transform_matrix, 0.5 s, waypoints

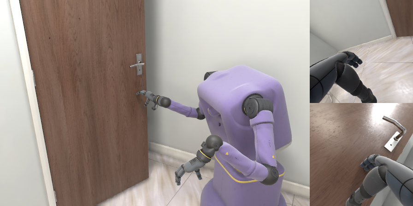R 578 -519 756, 46 -69 -55, 40 -39 83, 83, tips 17 -11 104, 26 92 107, 7 92 107. L 562 393 716, 1 0 -100, -100 0 -1, 83, tips 17 11 104, 26 -92 107, 7 -92 107. Camera 948 1339 1481, -23 -90 -37, -97 25 -1
right matrix: 0.789 0.402 0.464 0.578 0.606 -0.390 -0.693 -0.519 -0.098 0.828 -0.552 0.756; gripper: 0.083; thumb: 0.017 -0.011 0.104; index: 0.026 0.092 0.107; middle: 0.007 0.092 0.107
left matrix: 0.001 -1.000 0.006 0.562 -1.000 -0.001 0.000 0.393 0.000 -0.006 -1.000 0.716; gripper: 0.083; thumb: 0.017 0.011 0.104; index: 0.026 -0.092 0.107; middle: 0.007 -0.092 0.107

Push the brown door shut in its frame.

right matrix: 0.794 0.366 0.485 0.619 0.603 -0.378 -0.703 -0.596 -0.074 0.851 -0.521 0.755
left matrix: 0.001 -1.000 0.004 0.562 -1.000 -0.001 0.000 0.393 0.000 -0.004 -1.000 0.715
